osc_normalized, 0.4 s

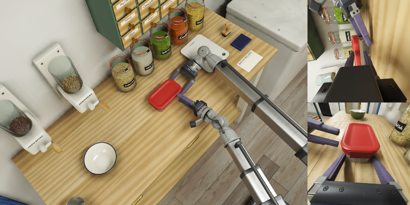R 922 -95 18, 5 91 -42, 100 -5 0, 80. L 851 -63 61, 97 0 -24, -24 0 -97, 28. Camera 396 427 1262, 39 -28 -88, -71 -70 -9

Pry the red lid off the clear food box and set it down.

[0.002, 0.146, 0.003, -0.005, 0.002, 0.018, -1.00, 0.000, 0.000, 0.000, 0.000, 0.000, 0.000, 0.31]
